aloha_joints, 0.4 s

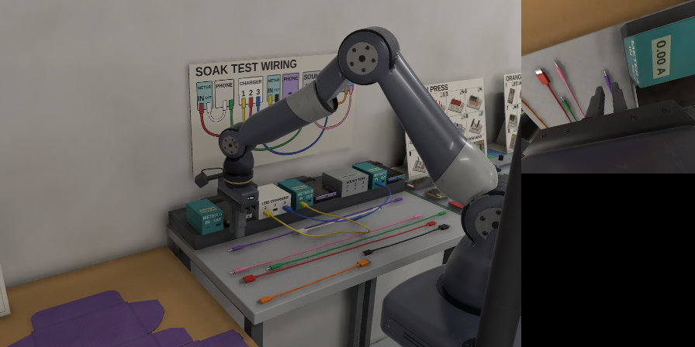R joints -31 49 72 -1 57 -58, 521 275 56, 4 0 -100, 100 1 4, 16. Torso joints 524. Base. Camera -379 798 591, 78 -51 -35, -54 -84 1
[-0.546, 0.859, 1.257, -0.025, 0.990, -1.021, 0.15, 0.524, 0.000, 0.000, 0.000]

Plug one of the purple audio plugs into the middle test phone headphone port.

[-0.548, 0.904, 1.306, -0.053, 0.863, -0.998, 0.14, 0.524, 0.000, 0.000, 0.000]
